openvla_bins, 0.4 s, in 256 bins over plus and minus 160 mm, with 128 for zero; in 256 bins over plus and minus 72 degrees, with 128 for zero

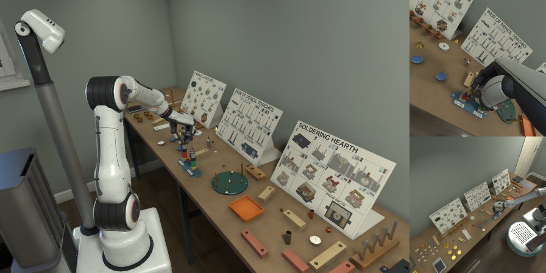R -108 19 1432, 5 87 49, 86 -29 43, 8, tips 21 52 176, 34 81 178, 8 81 177, -14 60 84, -31 58 76. Base. Camera 827, -7 -88 -48

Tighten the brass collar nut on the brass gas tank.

127 128 127 133 190 162 1 129 130 128 128 127 128 128 126 128 128 129 125 127 129 126 128 128 128
